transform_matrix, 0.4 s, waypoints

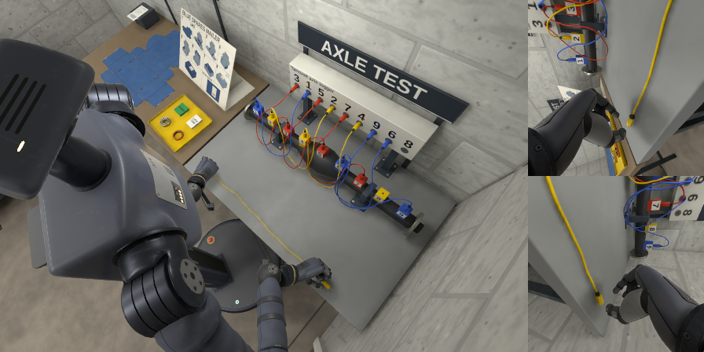R 349 -328 43, 28 -69 -67, 93 37 0, 12, tips 15 28 125, 15 66 126, 6 43 74, -10 40 66, -21 39 60. L 156 286 41, -17 72 -67, -97 -23 0, 12, tips 15 -28 125, 15 -66 126, 6 -43 74, -10 -40 66, -21 -39 60. Base. Camera 270 -334 1027, 7 42 -91, 88 -46 -14
right matrix: -0.246 0.929 0.276 0.349 0.627 0.369 -0.686 -0.328 -0.739 0.004 -0.673 0.043; gripper: 0.012; thumb: 0.015 0.028 0.125; index: 0.015 0.066 0.126; middle: 0.006 0.043 0.074; ring: -0.010 0.040 0.066; little: -0.021 0.039 0.060
left matrix: 0.155 -0.972 -0.175 0.156 -0.650 -0.234 0.723 0.286 -0.744 0.001 -0.669 0.041; gripper: 0.012; thumb: 0.015 -0.028 0.125; index: 0.015 -0.066 0.126; middle: 0.006 -0.043 0.074; ring: -0.010 -0.040 0.066; little: -0.021 -0.039 0.060
base: 0.000 0.000 0.000

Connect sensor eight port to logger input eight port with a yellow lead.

right matrix: -0.246 0.929 0.276 0.348 0.626 0.369 -0.686 -0.330 -0.740 0.004 -0.673 0.020; gripper: 0.002; thumb: 0.015 0.033 0.123; index: 0.015 0.060 0.124; middle: 0.006 0.044 0.074
left matrix: 0.166 -0.971 -0.171 0.158 -0.657 -0.239 0.715 0.290 -0.735 -0.006 -0.678 0.021; gripper: 0.001; thumb: 0.015 -0.034 0.123; index: 0.015 -0.059 0.124; middle: 0.006 -0.043 0.073
